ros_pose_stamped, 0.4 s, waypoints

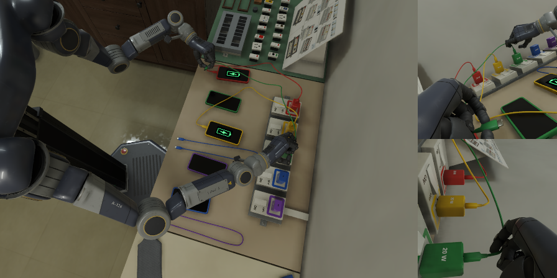R 783 -170 113, 86 -18 -48, 40 82 41, 22, tips 17 21 107, 17 73 108, 7 43 75, -10 40 63, -22 39 58. L 534 260 91, 18 -55 -82, -71 50 -50, 1, tips 16 -35 106, 19 -56 108, 7 -45 62, -10 -43 56, -22 -42 51. Base. Camera 467 -386 920, 2 36 -93, 99 -15 -4
right_pose: {position: {x: 0.7826, y: -0.1695, z: 0.1126}, orientation: {x: 0.292, y: 0.810, z: 0.073, w: 0.504}}
right_gripper: {position: 0.0219}
right_thumb: {thumb_x: 0.0166, thumb_y: 0.0215, thumb_z: 0.1068}
right_index: {index_x: 0.0165, index_y: 0.0734, index_z: 0.1077}
right_middle: {middle_x: 0.0065, middle_y: 0.0433, middle_z: 0.0751}
right_ring: {ring_x: -0.0100, ring_y: 0.0404, ring_z: 0.0631}
right_little: {little_x: -0.0217, little_y: 0.0394, little_z: 0.0583}
left_pose: {position: {x: 0.5338, y: 0.2598, z: 0.0914}, orientation: {x: 0.398, y: -0.865, z: 0.302, w: 0.034}}
left_gripper: {position: 0.0008}
left_thumb: {thumb_x: 0.0160, thumb_y: -0.0350, thumb_z: 0.1056}
left_index: {index_x: 0.0186, index_y: -0.0563, index_z: 0.1076}
left_middle: {middle_x: 0.0066, middle_y: -0.0452, middle_z: 0.0624}
left_ring: {ring_x: -0.0104, ring_y: -0.0429, ring_z: 0.0558}
left_little: {little_x: -0.0221, little_y: -0.0420, little_z: 0.0509}
base: {forward: 0.0000, left: 0.0000, turn_left: 0.000}

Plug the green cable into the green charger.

right_pose: {position: {x: 0.7838, y: -0.1665, z: 0.1146}, orientation: {x: 0.291, y: 0.809, z: 0.074, w: 0.505}}
right_gripper: {position: 0.0235}
right_thumb: {thumb_x: 0.0169, thumb_y: 0.0215, thumb_z: 0.1062}
right_index: {index_x: 0.0145, index_y: 0.0764, index_z: 0.1077}
right_middle: {middle_x: 0.0065, middle_y: 0.0436, middle_z: 0.0751}
right_ring: {ring_x: -0.0100, ring_y: 0.0404, ring_z: 0.0651}
right_little: {little_x: -0.0207, little_y: 0.0394, little_z: 0.0593}
left_pose: {position: {x: 0.5340, y: 0.2599, z: 0.0910}, orientation: {x: 0.398, y: -0.865, z: 0.302, w: 0.034}}
left_gripper: {position: 0.0000}
left_thumb: {thumb_x: 0.0174, thumb_y: -0.0462, thumb_z: 0.0989}
left_index: {index_x: 0.0206, index_y: -0.0454, index_z: 0.1015}
left_middle: {middle_x: 0.0067, middle_y: -0.0444, middle_z: 0.0629}
left_ring: {ring_x: -0.0106, ring_y: -0.0432, ring_z: 0.0557}
left_little: {little_x: -0.0216, little_y: -0.0419, little_z: 0.0508}
base: {forward: 0.0000, left: 0.0001, turn_left: 0.000}
